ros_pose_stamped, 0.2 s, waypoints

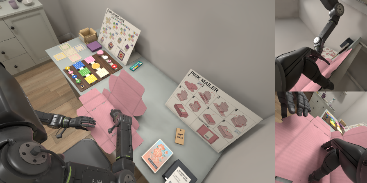R 385 -50 12, 1 3 -100, 17 99 3, 81, tips 12 -11 103, 18 89 104, 4 92 105, -11 90 102, -24 88 86. L 241 1 30, 58 -58 -58, -41 40 -82, 81, tips 13 10 103, 18 -88 105, 3 -89 105, -11 -90 102, -24 -88 86. Base. Camera 218 -381 858, 41 39 -82, 74 -67 5
right_pose: {position: {x: 0.3845, y: -0.0497, z: 0.0124}, orientation: {x: 0.085, y: 0.996, z: 0.014, w: 0.005}}
right_gripper: {position: 0.0806}
right_thumb: {thumb_x: 0.0121, thumb_y: -0.0106, thumb_z: 0.1026}
right_index: {index_x: 0.0177, index_y: 0.0893, index_z: 0.1042}
right_middle: {middle_x: 0.0036, middle_y: 0.0919, middle_z: 0.1049}
right_ring: {ring_x: -0.0105, ring_y: 0.0900, ring_z: 0.1021}
right_little: {little_x: -0.0237, little_y: 0.0880, little_z: 0.0857}
left_pose: {position: {x: 0.2414, y: 0.0006, z: 0.0304}, orientation: {x: -0.344, y: 0.819, z: -0.426, w: 0.175}}
left_gripper: {position: 0.0806}
left_thumb: {thumb_x: 0.0129, thumb_y: 0.0104, thumb_z: 0.1028}
left_index: {index_x: 0.0179, index_y: -0.0878, index_z: 0.1047}
left_middle: {middle_x: 0.0034, middle_y: -0.0895, middle_z: 0.1050}
left_ring: {ring_x: -0.0105, ring_y: -0.0902, ring_z: 0.1021}
left_little: {little_x: -0.0237, little_y: -0.0876, little_z: 0.0859}
base: {forward: 0.0000, left: 0.0000, turn_left: 0.000}

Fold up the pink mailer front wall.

right_pose: {position: {x: 0.3815, y: -0.0530, z: 0.0029}, orientation: {x: 0.089, y: 0.996, z: 0.010, w: 0.000}}
right_gripper: {position: 0.0734}
right_thumb: {thumb_x: 0.0198, thumb_y: -0.0071, thumb_z: 0.1036}
right_index: {index_x: 0.0178, index_y: 0.0890, index_z: 0.1043}
right_middle: {middle_x: 0.0025, middle_y: 0.0765, middle_z: 0.1069}
right_ring: {ring_x: -0.0106, ring_y: 0.0899, ring_z: 0.1022}
right_little: {little_x: -0.0237, little_y: 0.0878, little_z: 0.0858}
left_pose: {position: {x: 0.2591, y: -0.0094, z: 0.0612}, orientation: {x: -0.348, y: 0.817, z: -0.424, w: 0.177}}
left_thumb: {thumb_x: 0.0132, thumb_y: 0.0109, thumb_z: 0.1036}
left_index: {index_x: 0.0181, index_y: -0.0887, index_z: 0.1044}
left_middle: {middle_x: 0.0031, middle_y: -0.0897, middle_z: 0.1048}
left_ring: {ring_x: -0.0104, ring_y: -0.0905, ring_z: 0.1017}
left_little: {little_x: -0.0234, little_y: -0.0875, little_z: 0.0862}
base: {forward: 0.0002, left: -0.0001, turn_left: 0.000}
